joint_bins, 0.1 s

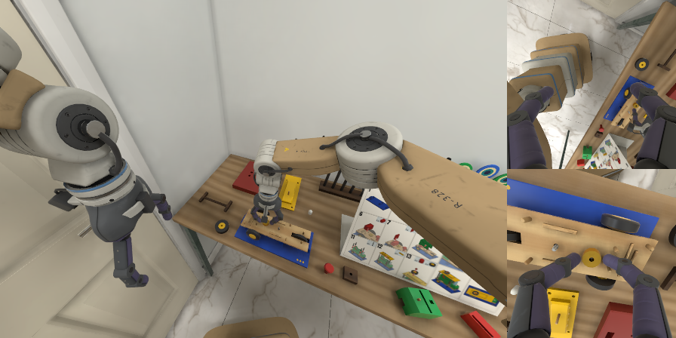R joints 91 -3 -119 61 -64 14 88, 444 -99 840, 0 0 -100, 34 94 0, 28, tips 0 -22 145, 0 23 146. L joints 134 21 -98 128 -70 36 16, 270 150 1095, 1 0 -100, 100 -9 1, 100, tips 0 59 146, 0 -58 146. Torso joints 523. Base. Head -7 41. Camera 104 -10 1400, 75 -9 -66, -12 -99 0

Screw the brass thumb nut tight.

132 127 120 132 136 132 92 62 128 127 128 128 128 128 128 128 128 128 128 128 128 203 128 128 128 128 128 128 128 128 128 128 128 128
